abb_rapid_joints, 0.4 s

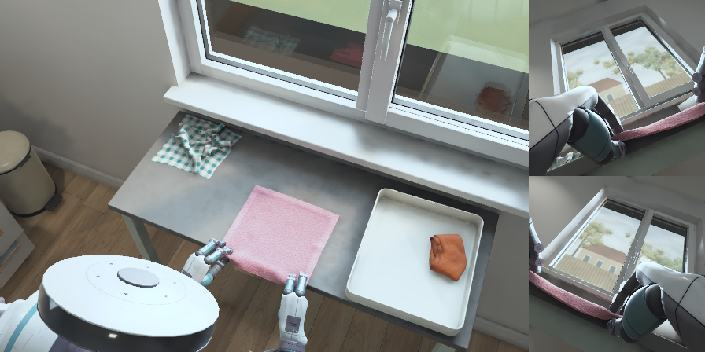R joints 78 53 -109 130 -72 -84 116, 545 -84 4, 86 25 -43, 45 2 90, 13, tips 22 39 153, 30 71 155, 5 74 156. L joints 30 55 -54 131 -83 -54 116, 541 131 6, 86 -26 -43, -45 0 -89, 12, tips 22 -41 154, 30 -74 155, 6 -74 155. Torso joints 368. Base. Camera -31 -322 1315, 53 29 -80, 42 -91 -4
T_ROB_R: MoveAbsJ [77.6,53.0,-108.6,129.9,-72.1,-83.6,115.7], vmax, fine, tool0;
T_ROB_R: g_MoveTo 13.1;
T_ROB_R: Set_thumb [21.6,38.8,153.4];
T_ROB_R: Set_index [30.2,70.7,155.1];
T_ROB_R: Set_middle [5.3,73.8,155.8];
T_ROB_L: MoveAbsJ [29.6,55.3,-53.5,130.8,-82.7,-54.2,115.7], vmax, fine, tool0;
T_ROB_L: g_MoveTo 12.4;
T_ROB_L: Set_thumb [21.8,-41.4,153.7];
T_ROB_L: Set_index [30.0,-74.1,154.8];
T_ROB_L: Set_middle [5.9,-74.3,154.6];
Set_torso [367.9];
Set_base [0.0,0.0,0.0];

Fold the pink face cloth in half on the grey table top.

T_ROB_R: MoveAbsJ [77.4,53.2,-108.5,130.5,-72.0,-83.6,115.3], vmax, fine, tool0;
T_ROB_R: g_MoveTo 0.0;
T_ROB_R: Set_thumb [21.7,46.8,153.7];
T_ROB_R: Set_index [30.3,60.4,154.5];
T_ROB_R: Set_middle [6.3,71.8,154.8];
T_ROB_L: MoveAbsJ [29.4,55.5,-53.4,131.4,-82.4,-54.3,115.2], vmax, fine, tool0;
T_ROB_L: g_MoveTo 0.0;
T_ROB_L: Set_thumb [20.9,-50.3,153.8];
T_ROB_L: Set_index [30.0,-65.2,154.9];
T_ROB_L: Set_middle [5.9,-65.8,154.9];
Set_base [-0.1,0.0,0.0];
